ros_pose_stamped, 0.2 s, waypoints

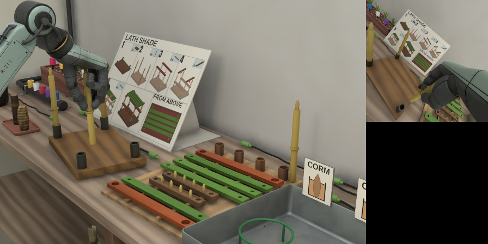R 488 51 202, 5 0 -100, 99 15 5, 6, tips 20 44 147, 31 70 150, 7 68 149, -13 52 67. Base. Camera -71 -1100 585, 56 76 -33, 80 -60 -1
pose: {position: {x: 0.4878, y: 0.0513, z: 0.2020}, orientation: {x: 0.651, y: 0.759, z: 0.015, w: 0.017}}
gripper: {position: 0.0056}
thumb: {thumb_x: 0.0198, thumb_y: 0.0443, thumb_z: 0.1474}
index: {index_x: 0.0310, index_y: 0.0700, index_z: 0.1496}
middle: {middle_x: 0.0072, middle_y: 0.0680, middle_z: 0.1489}
ring: {ring_x: -0.0134, ring_y: 0.0516, ring_z: 0.0672}
base: {forward: 0.0000, left: 0.0000, turn_left: 0.000}

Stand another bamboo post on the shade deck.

pose: {position: {x: 0.4616, y: 0.0619, z: 0.1979}, orientation: {x: 0.645, y: 0.764, z: 0.001, w: 0.000}}
gripper: {position: 0.0000}
thumb: {thumb_x: 0.0207, thumb_y: 0.0589, thumb_z: 0.1424}
index: {index_x: 0.0296, index_y: 0.0631, index_z: 0.1473}
middle: {middle_x: 0.0071, middle_y: 0.0612, middle_z: 0.1455}
ring: {ring_x: -0.0134, ring_y: 0.0508, ring_z: 0.0679}
